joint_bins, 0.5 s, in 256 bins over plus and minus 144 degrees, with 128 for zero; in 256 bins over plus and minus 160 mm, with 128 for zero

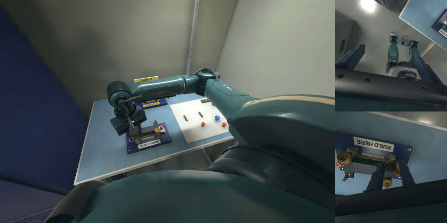R joints 75 31 -81 113 -101 96 74, 386 -80 76, 0 -1 -100, -12 99 -1, 33. L joints 148 55 -109 121 -48 99 -116, 300 217 337, 0 0 -100, 0 -100 0, 110. Torso joints 453. Base. Head -34 46. Camera 96 -46 478, 58 -40 -71, -57 -82 0

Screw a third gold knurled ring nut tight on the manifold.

128 128 128 128 128 129 132 0 128 128 128 128 128 128 128 255 128 128 128 128 128 128
